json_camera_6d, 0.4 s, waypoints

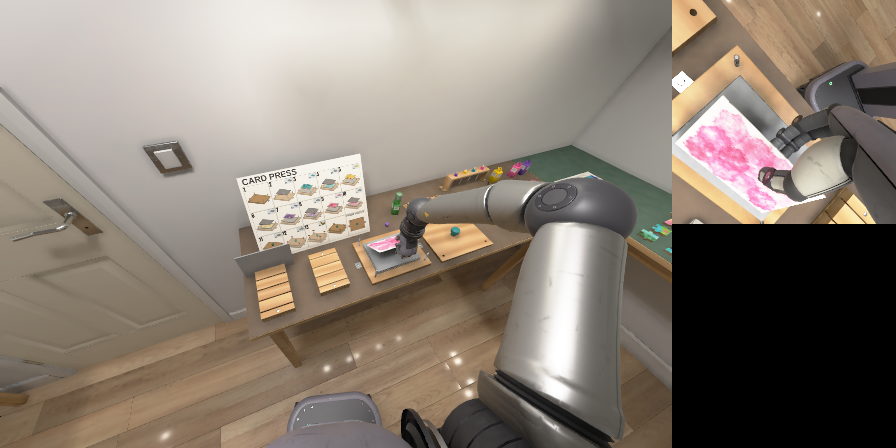R 206 63 729, -20 1 98, 22 98 3, 17, tips 12 25 104, 19 55 105, 5 54 105, -8 34 54. Base. Head -5 49. Camera 1496, 0 -66 -75
{"arm": {"position": [0.206, 0.063, 0.729], "rotation": [0.955, -0.218, 0.200, 0.216, 0.976, 0.034], "gripper": 0.017, "thumb": [0.012, 0.025, 0.104], "index": [0.019, 0.055, 0.105], "middle": [0.005, 0.054, 0.105], "ring": [-0.008, 0.034, 0.054]}, "base": [0.000, 0.000, 0.000], "head": [-0.088, 0.850]}

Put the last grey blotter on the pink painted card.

{"arm": {"position": [0.208, 0.072, 0.726], "rotation": [0.944, -0.244, 0.221, 0.222, 0.968, 0.118], "gripper": 0.018, "thumb": [0.012, 0.025, 0.104], "index": [0.019, 0.055, 0.105], "middle": [0.005, 0.054, 0.105], "ring": [-0.008, 0.034, 0.055]}, "base": [0.000, 0.000, 0.000], "head": [-0.087, 0.850]}
